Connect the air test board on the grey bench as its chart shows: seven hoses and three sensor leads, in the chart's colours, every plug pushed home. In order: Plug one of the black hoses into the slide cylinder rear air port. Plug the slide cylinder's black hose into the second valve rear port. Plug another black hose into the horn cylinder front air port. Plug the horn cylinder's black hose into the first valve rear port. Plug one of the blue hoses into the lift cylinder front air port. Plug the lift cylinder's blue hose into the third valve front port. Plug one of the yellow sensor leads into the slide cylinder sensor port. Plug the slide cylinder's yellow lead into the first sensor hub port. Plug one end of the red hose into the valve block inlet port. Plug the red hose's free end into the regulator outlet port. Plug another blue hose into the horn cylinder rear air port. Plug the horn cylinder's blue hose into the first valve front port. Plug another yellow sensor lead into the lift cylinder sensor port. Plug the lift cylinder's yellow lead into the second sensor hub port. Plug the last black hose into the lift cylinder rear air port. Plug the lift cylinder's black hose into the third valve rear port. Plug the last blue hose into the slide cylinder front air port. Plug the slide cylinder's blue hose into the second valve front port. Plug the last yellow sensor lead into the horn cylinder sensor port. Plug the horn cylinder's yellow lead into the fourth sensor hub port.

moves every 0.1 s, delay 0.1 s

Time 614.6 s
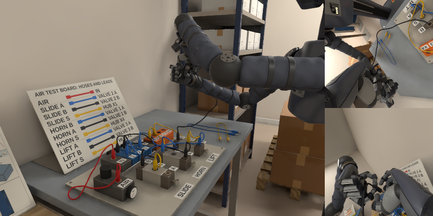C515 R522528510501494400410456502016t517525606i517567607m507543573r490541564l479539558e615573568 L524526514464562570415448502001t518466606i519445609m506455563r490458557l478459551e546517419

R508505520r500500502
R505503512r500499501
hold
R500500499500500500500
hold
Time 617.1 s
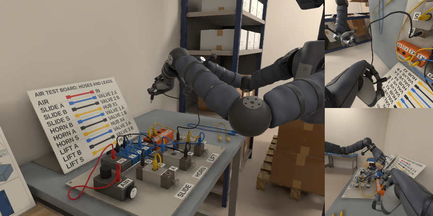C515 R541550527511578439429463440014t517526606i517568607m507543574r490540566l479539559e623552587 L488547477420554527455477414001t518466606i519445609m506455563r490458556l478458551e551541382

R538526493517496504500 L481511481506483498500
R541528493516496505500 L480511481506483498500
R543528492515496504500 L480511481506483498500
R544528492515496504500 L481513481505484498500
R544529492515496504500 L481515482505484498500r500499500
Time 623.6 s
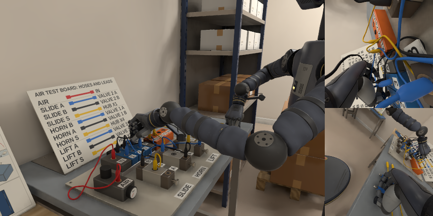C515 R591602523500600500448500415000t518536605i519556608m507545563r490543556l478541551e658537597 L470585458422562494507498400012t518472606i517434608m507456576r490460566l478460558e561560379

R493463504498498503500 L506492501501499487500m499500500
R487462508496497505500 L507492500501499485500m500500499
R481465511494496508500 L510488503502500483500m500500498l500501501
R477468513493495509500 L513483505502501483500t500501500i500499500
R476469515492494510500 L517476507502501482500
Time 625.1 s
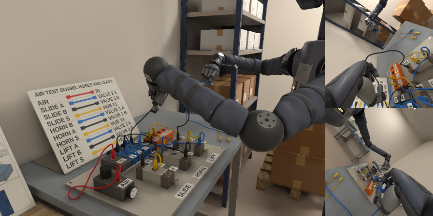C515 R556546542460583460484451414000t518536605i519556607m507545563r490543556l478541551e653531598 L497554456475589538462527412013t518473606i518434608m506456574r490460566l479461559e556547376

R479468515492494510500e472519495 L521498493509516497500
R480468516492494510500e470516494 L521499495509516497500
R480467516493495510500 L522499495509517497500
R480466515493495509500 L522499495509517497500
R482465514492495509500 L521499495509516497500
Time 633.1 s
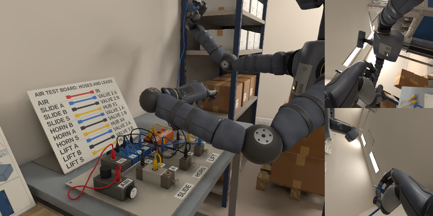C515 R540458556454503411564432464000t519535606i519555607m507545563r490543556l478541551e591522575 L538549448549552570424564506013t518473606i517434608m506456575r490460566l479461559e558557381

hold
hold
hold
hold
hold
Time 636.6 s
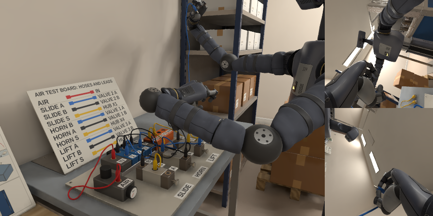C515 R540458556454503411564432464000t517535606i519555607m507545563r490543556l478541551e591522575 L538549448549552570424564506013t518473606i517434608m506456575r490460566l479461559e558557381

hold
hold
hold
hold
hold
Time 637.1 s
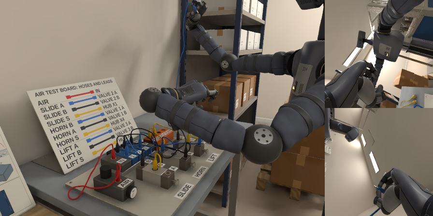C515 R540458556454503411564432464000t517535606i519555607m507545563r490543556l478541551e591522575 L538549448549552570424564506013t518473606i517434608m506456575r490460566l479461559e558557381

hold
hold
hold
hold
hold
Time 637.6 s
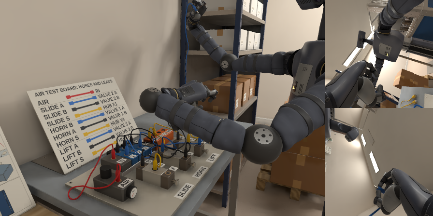C515 R540458556454503411564432464000t517535606i519555607m507545563r490543556l478541551e591522575 L538549448549552570424564506013t518473606i517434608m506456575r490460566l479461559e558557381

hold
hold
hold
hold
hold
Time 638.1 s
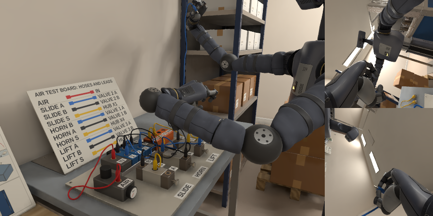C515 R540458556454503411564432464000t517535606i519555607m507545563r490543556l478541551e591522575 L538549448549552570424564506013t518473606i517434608m506456575r490460566l479461559e558557381

hold
Rt503518491
hold
hold
hold
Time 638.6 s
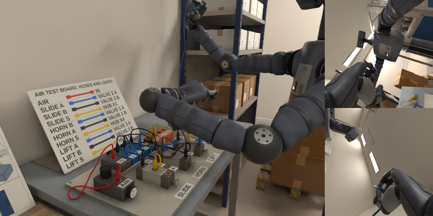C515 R540458556454503411564432464000t518535606i519555607m507545563r490543556l478541551e591522575 L538549448549552570424564506013t518473606i517434608m506456575r490460566l479461559e558557381

hold
hold
hold
hold
hold
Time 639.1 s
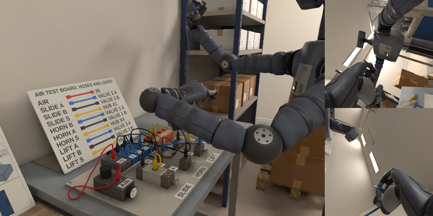C515 R540458556454503411564432464000t518535606i519555607m507545563r490543556l478541551e591522575 L538549448549552570424564506013t518473606i517434608m506456575r490460566l479461559e558557381

hold
hold
hold
hold
hold
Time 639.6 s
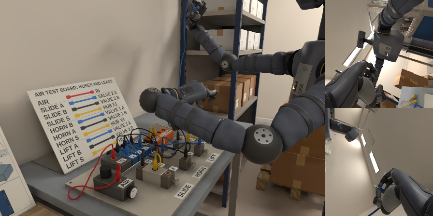C515 R540458556454503411564432464000t518535606i519555607m507545563r490543556l478541551e591522575 L538549448549552570424564506013t518473606i517434608m506456575r490460566l479461559e558557381

hold
hold
hold
hold
hold
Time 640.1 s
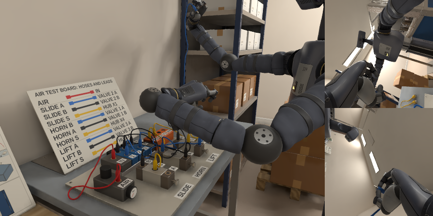C515 R540458556454503411564432464000t518535606i519555607m507545563r490543556l478541551e591522575 L538549448549552570424564506013t518473606i517434608m506456575r490460566l479461559e558557381

hold
hold
hold
hold
hold
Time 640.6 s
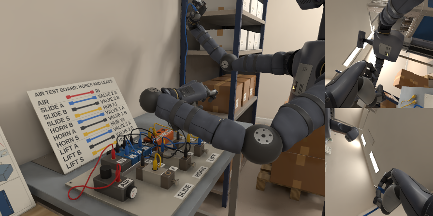C515 R540458556454503411564432464000t518535606i519555607m507545563r490543556l478541551e591522575 L538549448549552570424564506013t518473606i517434608m506456575r490460566l479461559e558557381

hold
hold
hold
hold
hold
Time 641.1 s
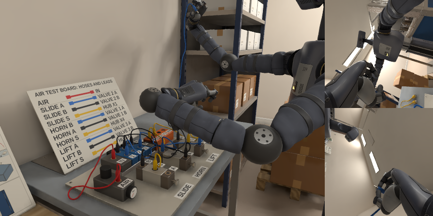C515 R540458556454503411564432464000t518535606i519555607m507545563r490543556l478541551e591522575 L538549448549552570424564506013t518473606i517434608m506456575r490460566l479461559e558557381

hold
hold
hold
hold
hold
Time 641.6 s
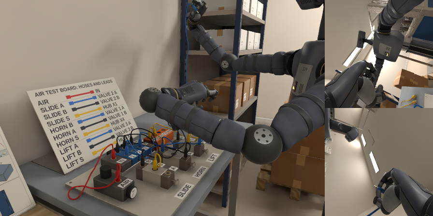C515 R540458556454503411564432464000t518535606i519555607m507545563r490543556l478541551e591522575 L538549448549552570424564506013t518473606i517434608m506456575r490460566l479461559e558557381

hold
hold
hold
hold
hold
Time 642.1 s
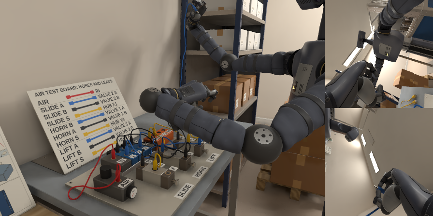C515 R540458556454503411564432464000t518535606i519555607m507545563r490543556l478541551e591522575 L538549448549552570424564506013t518473606i517434608m506456575r490460566l479461559e558557381

hold
hold
R500501500
R500508499502500504500
R501516499504501508500
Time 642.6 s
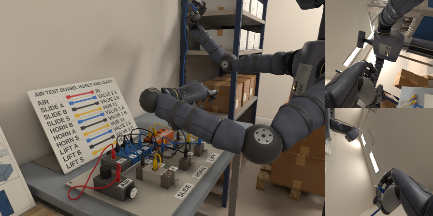C515 R540458556454503411564432464000t518535606i519555607m507545563r490543556l478541551e591523575 L538549448549552570424564506013t518473606i517434608m506456575r490460566l479461559e558557381

R500519499505501510500
R500519498506500510500
R500519498505500510500
R501519498505501510500
R501519498505501510500
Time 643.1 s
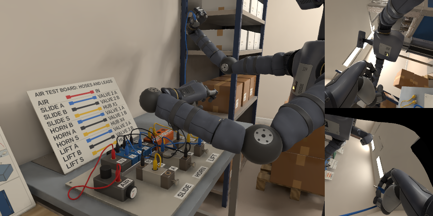C515 R540469556452502412575449457000t518535606i519555607m507545563r490543556l478541551e590526575 L538549448549552570424564506013t518473606i517434608m506456575r490460566l479461559e558557381

R500518499505500510500
R500519498506500509500
R500519498506501509500
R500518499505501510500
R500518499505500510500e504506502
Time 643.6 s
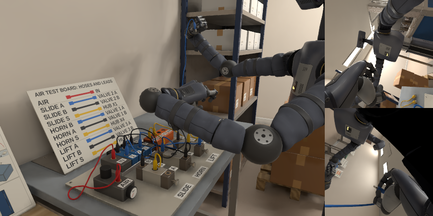C515 R540479555450502413582469452000t518535606i519555607m507545563r490543556l478541551e591531574 L538549448549552570424564506013t518473606i517434608m506456575r490460566l479461559e558557381

R501515499504500508500
R501512499503500505500t502519490i505481485
R500516499
R500522498
R501526495
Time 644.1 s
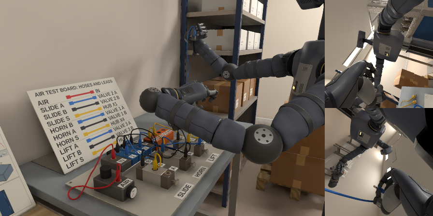C515 R540489554450501414584480450000t518535606i519555607m507545563r490543556l478541551e593535575 L538549448549552570424564506013t518473606i517434608m506456575r490460566l479461559e558557381

R501526491 L500500502
R502524481500498498500 L501500511
R504522471499496496500e506527493 L502500522
R505518461498494493500e504527489 L502500533
R505516454498492490500e501526484 L503500540
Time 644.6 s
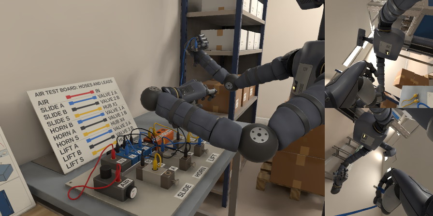C515 R541502544453503412585476454000t518535606i519555607m507545563r490543556l478541551e596549573 L539549455549552570424564506013t518473606i517434608m506456575r490460566l479461559e558557384

R505517451497490489500e499526480 L503500542
R506519451497490489500e500526479 L503500540
R505523452497491490500e502526479 L503499534
R505527455497491490500 L502499525
R505532458497491490500 L501500513
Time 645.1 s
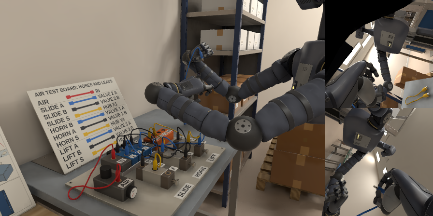C515 R544513517470506405585456470000t518535606i519555607m507545563r490543556l478541551e597564562 L540549476549552570424564506013t518473606i517434608m506456575r490460566l479461559e554557398

R504536461498492490500
R503539463498492490500 L500500500
R502541466498492491500
R502543469498493491500e510518480
R502543471498493491500e509516482
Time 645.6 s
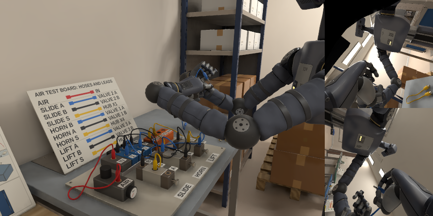C515 R547535496486505401579440486000t518535606i519555607m507545563r490543556l478541551e600577549 L540549478549552570424564506013t518473606i517434608m506456575r490460566l479461559e554556401

R502538474498494493500e506513483
R502529479499495495500e504507490
R501516489500497497500e502502498
R501505497e501500501
Re500500501
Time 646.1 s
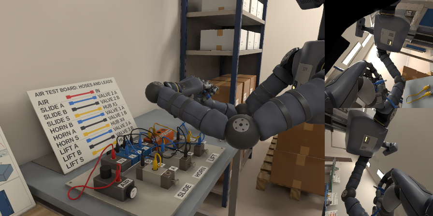C515 R548550485495503400573432494000t518535606i519555607m507545563r490543556l478541551e603583542 L540549478549552570424564506013t518473606i517434608m506456575r490460566l479461559e554556401

hold
hold
hold
hold
R500499501
hold
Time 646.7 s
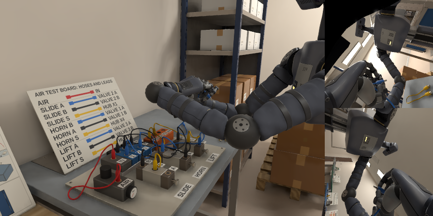C515 R548550485495504400573432494000t518535606i519555607m507545563r490543556l478541551e603583542 L540549478549552570424564506013t518473606i517434608m506456575r490460566l479461559e554557401

hold
hold
L507498507499501500500
L514497515e500500504
L515497521499501501500
L512497522499501501500
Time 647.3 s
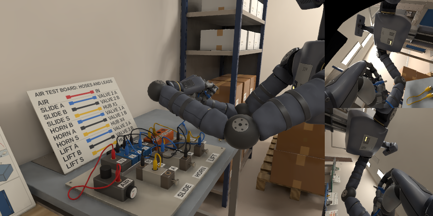C515 R548550485495504400573432494000t518535606i519555607m507545563r490543556l478541551e603583542 L543549481550553569424564506013t518473606i517434608m506456575r490460566l479461559e554557402

L507499520
L503500516
L501500509
hold
hold
